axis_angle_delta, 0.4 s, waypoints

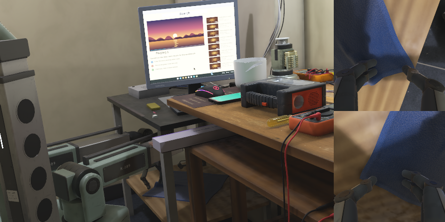R 595 -411 263, -1 -5 -100, 90 43 -3, 55, tips 0 -36 145, 12 35 147, -12 36 147. L 604 -188 264, -1 -10 -100, -83 56 -4, 54, tips 0 36 145, 12 -35 146, -12 -35 146. Camera -969 -948 1033, 90 38 -23, 36 -93 -10

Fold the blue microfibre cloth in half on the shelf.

right position: -4.3 -3.1 -0.3; rotation: 0.24 -0.05 0.97 14.4; gripper: 5.5; thumb: 0.0 0.0 0.0; index: 0.0 0.0 0.0; middle: 0.0 0.0 0.0
left position: -2.6 1.0 -0.4; rotation: 0.28 -0.13 -0.95 17.2; gripper: 5.4; thumb: 0.0 0.0 0.0; middle: 0.0 0.0 0.0
